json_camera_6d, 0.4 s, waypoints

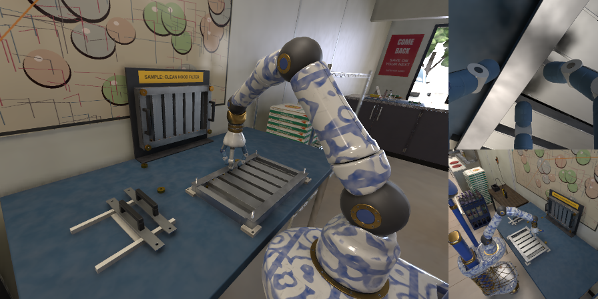R 35 63 856, -6 92 39, 75 29 -59, 45, tips 0 -33 147, 25 15 146, -25 15 146. Base. Camera 1301, 7 -92 -39
{"arm": {"position": [0.035, 0.063, 0.856], "rotation": [0.657, -0.256, 0.709, 0.752, 0.295, -0.590], "gripper": 0.045, "thumb": [0.000, -0.033, 0.147], "index": [0.025, 0.015, 0.146], "middle": [-0.025, 0.015, 0.146]}, "base": [0.000, 0.000, 0.000]}

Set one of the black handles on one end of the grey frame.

{"arm": {"position": [0.004, 0.043, 0.812], "rotation": [0.499, -0.310, 0.809, 0.865, 0.242, -0.440], "gripper": 0.038, "thumb": [0.000, -0.027, 0.146], "index": [0.023, 0.013, 0.147], "middle": [-0.023, 0.013, 0.147]}, "base": [0.000, 0.000, 0.000]}
